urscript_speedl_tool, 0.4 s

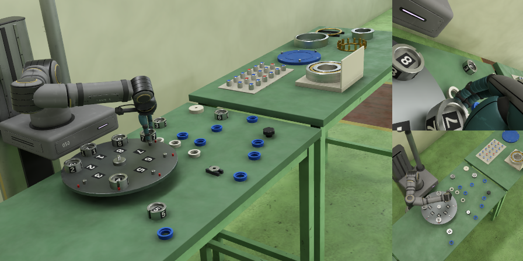R -218 689 1550, 0 100 0, -2 0 100, 44, tips 12 10 105, 20 66 105, 5 66 105. Base. Camera 783, -4 41 91, 100 9 0

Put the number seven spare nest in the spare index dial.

speedl(in_tool([-0.005, 0.006, 0.044, 0.00, 0.00, 0.03]), a=5)
rq_move(162)
set_thumb([0.000, 0.000, 0.000])
set_index([0.000, 0.000, 0.000])
set_middle([0.000, 0.000, 0.000])
set_base([0.000, 0.000, 0.000])
